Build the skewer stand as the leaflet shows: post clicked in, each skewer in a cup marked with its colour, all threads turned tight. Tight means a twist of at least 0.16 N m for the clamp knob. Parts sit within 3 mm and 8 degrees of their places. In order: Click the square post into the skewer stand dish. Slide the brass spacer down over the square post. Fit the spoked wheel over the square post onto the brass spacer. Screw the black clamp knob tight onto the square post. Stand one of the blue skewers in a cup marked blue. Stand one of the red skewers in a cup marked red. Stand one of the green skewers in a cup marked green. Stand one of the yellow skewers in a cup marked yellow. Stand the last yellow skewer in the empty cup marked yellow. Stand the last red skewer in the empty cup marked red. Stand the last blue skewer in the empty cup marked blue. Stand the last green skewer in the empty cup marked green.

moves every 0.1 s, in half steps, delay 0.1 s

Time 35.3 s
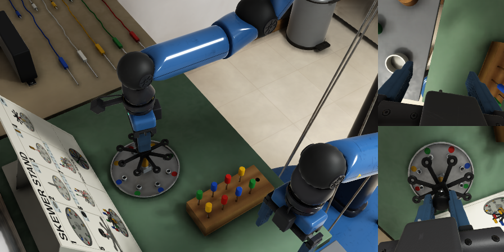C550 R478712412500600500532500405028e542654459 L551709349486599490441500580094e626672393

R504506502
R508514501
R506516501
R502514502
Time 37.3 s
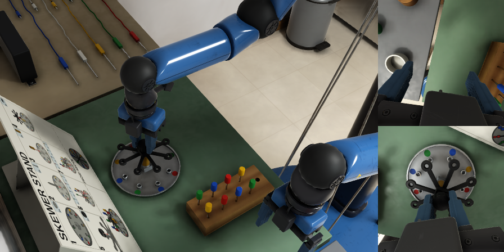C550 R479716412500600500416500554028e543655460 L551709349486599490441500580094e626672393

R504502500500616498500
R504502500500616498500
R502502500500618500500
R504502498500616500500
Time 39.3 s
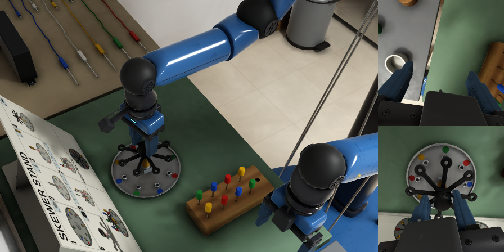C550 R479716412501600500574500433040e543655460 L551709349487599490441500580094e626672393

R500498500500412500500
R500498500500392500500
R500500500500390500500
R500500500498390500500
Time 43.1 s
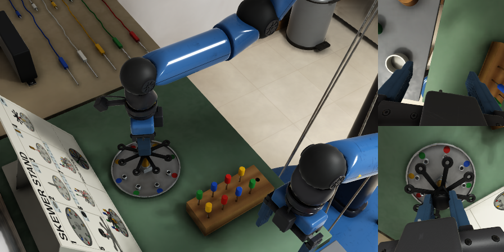C550 R479716412501600500500500400029e543655460 L551709349486599490441500580094e626672393

R500500500500610500500
R500500500502610500500
R500500500502610500500
R500500502500612500500
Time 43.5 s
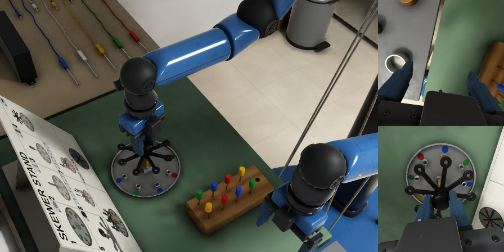C550 R479716412500600500425500433029e543655460 L551709349486599490441500580094e626672393

R500500502500612500500
R500500502502610500500
R502500502502610500500
R502500502500610500500
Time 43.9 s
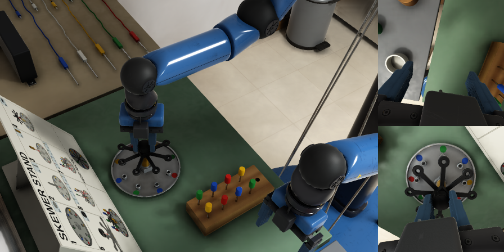C550 R479716412500600500401500512029e543655460 L551709349486599490441500580094e626672393

R502500502500610500500
R500500500500610498500
R500500500500612498500
R502500500500612500500
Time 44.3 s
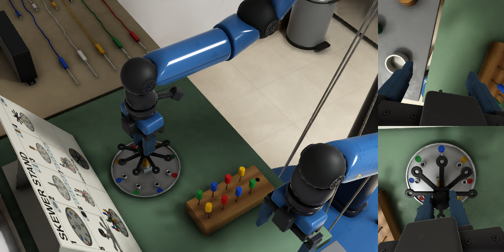C550 R479716412500600500442500582029e543655460 L551709349486599490441500580094e626672393

R502500500500610500500
R500500500500610498500
R500500500500610498500
R500500500500610500500
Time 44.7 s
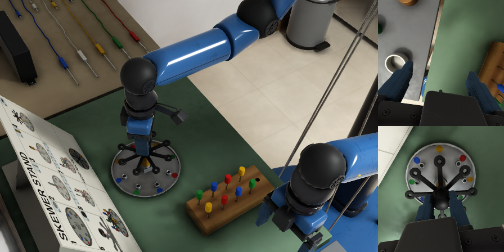C550 R479716412500600500533500595029e543655460 L551709349486599490441500580094e626672393

R500500500500612500500
R500500500500612500500
R500500500500612500500
R500500500500610500500
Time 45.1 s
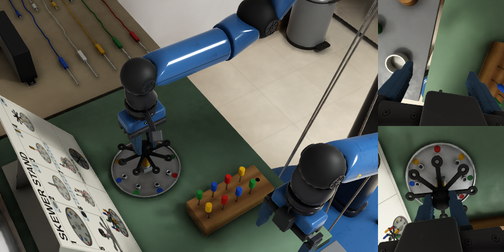C550 R479716412500600500592500538029e543655460 L551709349486599490441500580094e626672393

R500500500500610500500
R500500500500610500500
R500502500500610500500
R500502500500604500511
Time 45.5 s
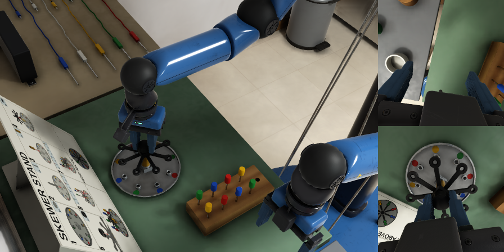C550 R479716412500600500594500466029e543655460 L551709349486599490441500580094e626672393

R500500500500564500500
R500500500500522500500
hold
hold
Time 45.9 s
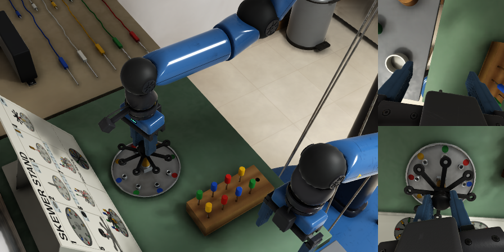C550 R479716412500600500574500433040e543655460 L551709349487599490441500580094e626672393

hold
R500500500500492500500
R500500500500454500500
R500498500500412500500
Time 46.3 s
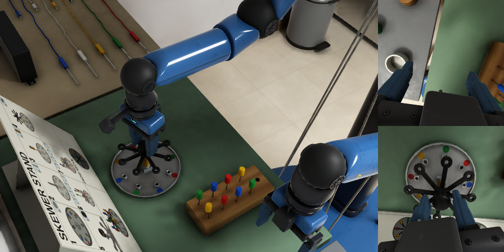C550 R479717412500600500579500438040e543655460 L551709349486599490441500580094e626672393

R500498500500392500500
R500498500500390500500
R502500500500390500500
R502500500500388500500
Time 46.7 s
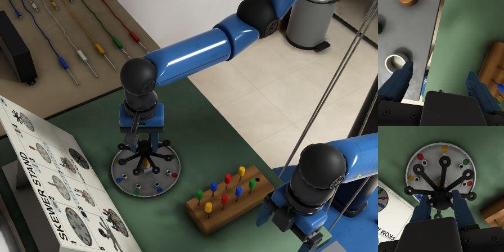C550 R479716412500600500599500513040e543655460 L551709349486599490441500580094e626672393

R500500500500388500500
R500498500500390500500
R500498502500390500500
R500500502500390500500
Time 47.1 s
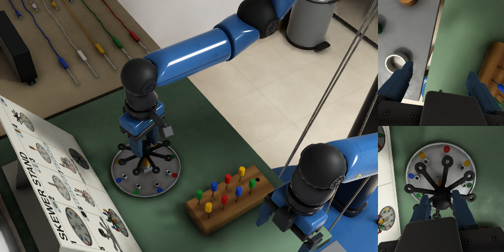C550 R479716412500600500556500583040e543655459 L551709349486599490441500580094e626672393

R500500500500390500500
R502498500500390500500
R502498500500390500500
R500500500500390498500
